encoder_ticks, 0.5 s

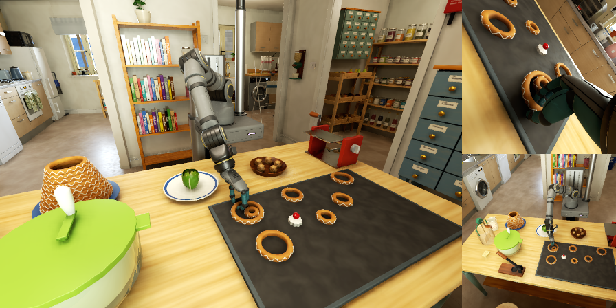R joints 49 57 34 90 -10 18 -44, 547 -136 25, -9 -3 -100, 94 34 -10, 21, tips 13 22 105, 18 55 105, 3 56 105. Torso joints 582. Base. Camera 1023 -360 433, -84 36 -41, 39 92 -1
2606,2700,2436,3070,1929,2254,1542,21,13,22,105,18,55,105,3,56,105,582,0,0,2048

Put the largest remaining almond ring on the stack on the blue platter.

2605,2701,2434,3069,1928,2254,1542,8,12,28,105,18,47,105,4,53,105,581,0,0,2048
